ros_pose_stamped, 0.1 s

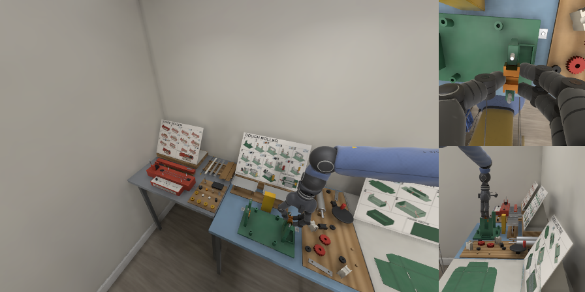R 619 -113 162, 0 4 -100, 2 -100 -4, 15, tips 0 -20 176, 15 17 178, -15 17 178. Base. Camera 138 31 828, 75 35 -56, 42 -91 -1
pose: {position: {x: 0.6189, y: -0.1133, z: 0.1621}, orientation: {x: -1.000, y: -0.008, z: -0.001, w: 0.020}}
gripper: {position: 0.0148}
thumb: {thumb_x: 0.0000, thumb_y: -0.0200, thumb_z: 0.1760}
index: {index_x: 0.0152, index_y: 0.0173, index_z: 0.1777}
middle: {middle_x: -0.0152, middle_y: 0.0172, middle_z: 0.1776}
base: {forward: 0.0000, left: 0.0000, turn_left: 0.000}

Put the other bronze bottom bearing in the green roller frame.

pose: {position: {x: 0.6196, y: -0.1135, z: 0.1565}, orientation: {x: -1.000, y: -0.008, z: -0.001, w: 0.020}}
gripper: {position: 0.0003}
thumb: {thumb_x: 0.0000, thumb_y: -0.0020, thumb_z: 0.1682}
index: {index_x: 0.0152, index_y: 0.0033, index_z: 0.1721}
middle: {middle_x: -0.0152, middle_y: 0.0042, middle_z: 0.1720}
